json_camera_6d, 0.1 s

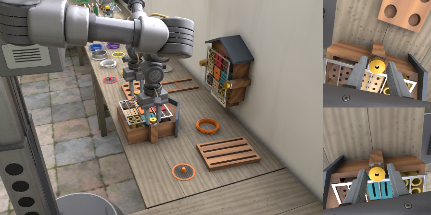R -34 47 1170, 0 84 54, -90 24 -37, 36. L -112 -72 1354, 0 84 54, 91 -22 34, 36. Base. Camera 1585, 0 -84 -54
{"right": {"position": [-0.034, 0.047, 1.170], "rotation": [0.443, 0.483, -0.755, -0.896, 0.238, -0.374], "gripper": 0.036}, "left": {"position": [-0.112, -0.072, 1.354], "rotation": [-0.409, -0.490, 0.770, 0.913, -0.220, 0.345], "gripper": 0.036}, "base": [0.000, 0.000, 0.000]}

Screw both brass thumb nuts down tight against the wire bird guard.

{"right": {"position": [-0.034, 0.047, 1.170], "rotation": [0.801, 0.322, -0.505, -0.599, 0.430, -0.675], "gripper": 0.036}, "left": {"position": [-0.112, -0.072, 1.354], "rotation": [-0.780, -0.335, 0.528, 0.626, -0.419, 0.658], "gripper": 0.036}, "base": [0.000, 0.000, 0.000]}
